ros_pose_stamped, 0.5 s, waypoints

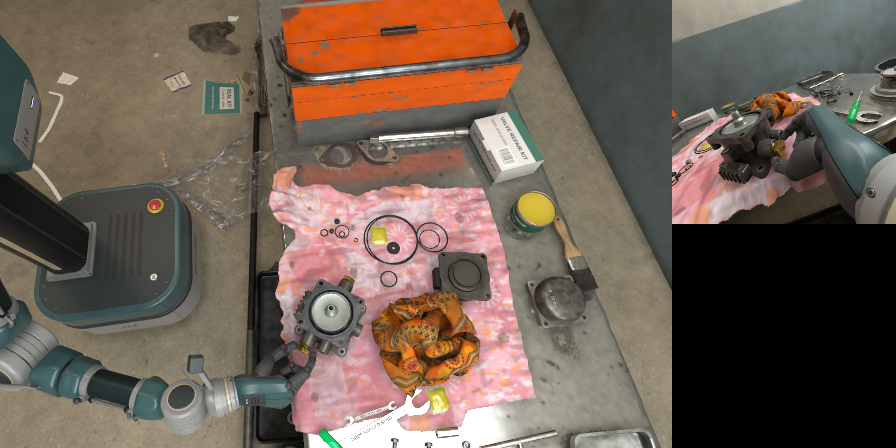R 515 -406 34, 64 61 -46, 76 -59 27, 17, tips 15 25 124, 16 70 125, 7 44 70, -10 41 62, -22 41 56. Camera 553 -514 862, 8 40 -91, 99 -15 2
pose: {position: {x: 0.5146, y: -0.4060, z: 0.0344}, orientation: {x: -0.733, y: -0.437, z: -0.508, w: 0.116}}
gripper: {position: 0.0168}
thumb: {thumb_x: 0.0147, thumb_y: 0.0252, thumb_z: 0.1242}
index: {index_x: 0.0157, index_y: 0.0703, index_z: 0.1253}
middle: {middle_x: 0.0066, middle_y: 0.0436, middle_z: 0.0703}
ring: {ring_x: -0.0102, ring_y: 0.0407, ring_z: 0.0625}
little: {little_x: -0.0219, little_y: 0.0405, little_z: 0.0562}

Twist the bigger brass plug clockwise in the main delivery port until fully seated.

gripper: {position: 0.0048}
thumb: {thumb_x: -0.0021, thumb_y: 0.0339, thumb_z: 0.1244}
index: {index_x: 0.0328, index_y: 0.0611, index_z: 0.1255}
middle: {middle_x: 0.0066, middle_y: 0.0446, middle_z: 0.0742}
ring: {ring_x: -0.0101, ring_y: 0.0406, ring_z: 0.0655}
little: {little_x: -0.0217, little_y: 0.0405, little_z: 0.0587}
